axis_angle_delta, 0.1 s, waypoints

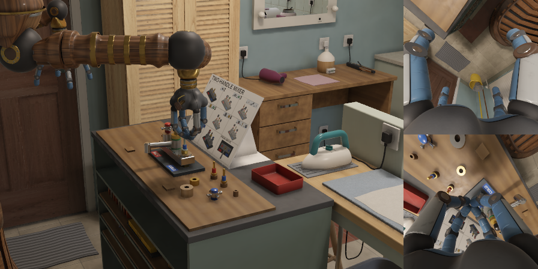R 650 -94 174, 0 0 -100, -2 100 0, 7, tips 0 -15 173, 11 0 172, 0 12 172, -10 0 172. L 343 487 283, 0 0 -100, 0 -100 0, 195, tips 0 110 179, 110 0 179, 0 -110 179, -110 0 179. Base. Camera -133 -1830 884, 40 85 -35, 90 -43 -1

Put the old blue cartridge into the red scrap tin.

right position: 0.5 3.3 0.4; rotation: 0.00 0.00 -1.00 21.0; gripper: 2.7; thumb: 0.0 -0.9 0.6; index: 1.3 0.0 0.7; middle: 0.0 1.2 0.7; ring: -1.4 0.1 0.7
left position: 0.0 -0.1 0.0; rotation: 0.57 -0.82 -0.05 0.1
base: -0.1 -0.1 0.0
